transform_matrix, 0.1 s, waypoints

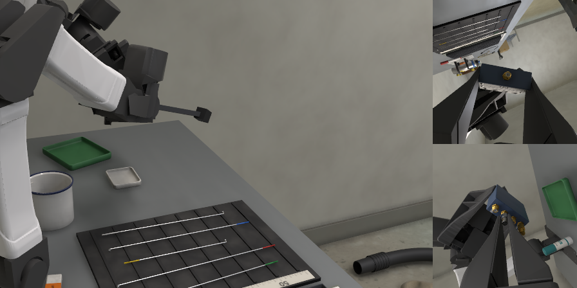R 370 53 180, 10 96 -27, -14 -26 -96, 8. L 370 118 162, 33 -83 -45, 85 6 52, 54. Camera 40 -922 536, 41 82 -40, 90 -43 5
right matrix: 0.986 -0.135 0.101 0.370 -0.134 -0.256 0.957 0.053 -0.104 -0.957 -0.271 0.180; gripper: 0.008
left matrix: 0.402 0.854 0.331 0.370 0.551 0.063 -0.832 0.118 -0.731 0.517 -0.445 0.162; gripper: 0.054

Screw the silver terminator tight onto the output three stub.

right matrix: 0.861 -0.499 0.101 0.370 -0.223 -0.190 0.956 0.053 -0.457 -0.846 -0.275 0.180; gripper: 0.003
left matrix: 0.397 0.856 0.332 0.370 0.554 0.066 -0.830 0.118 -0.732 0.513 -0.448 0.161; gripper: 0.044
